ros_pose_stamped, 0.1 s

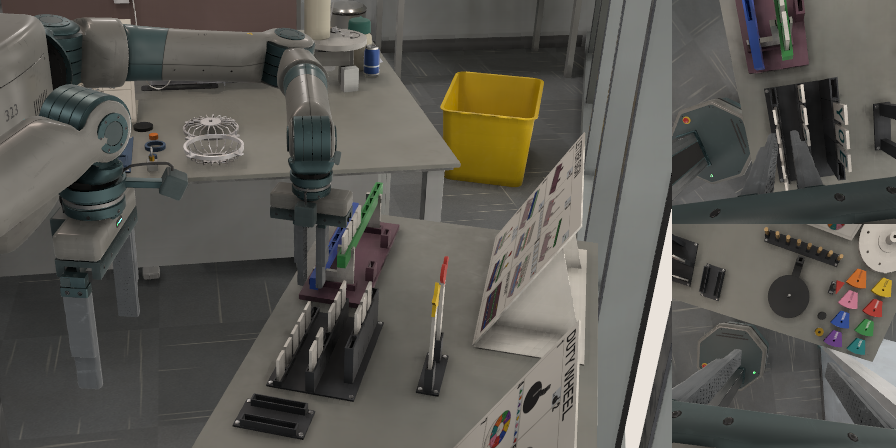R 363 -382 333, 0 0 -100, 0 -100 0, 128. L 534 123 126, 0 1 -100, 99 -16 0, 21. Base. Camera 682 -1197 921, -7 88 -46, 100 9 2
right_pose: {position: {x: 0.3627, y: -0.3816, z: 0.3331}, orientation: {x: -1.000, y: 0.000, z: 0.001, w: 0.000}}
right_gripper: {position: 0.1280}
left_pose: {position: {x: 0.5339, y: 0.1231, z: 0.1261}, orientation: {x: -0.763, y: -0.646, z: -0.005, w: 0.003}}
left_gripper: {position: 0.0208}
base: {forward: 0.0000, left: 0.0000, turn_left: 0.000}

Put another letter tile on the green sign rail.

left_pose: {position: {x: 0.5153, y: 0.0554, z: 0.1024}, orientation: {x: -0.763, y: -0.646, z: 0.000, w: 0.000}}
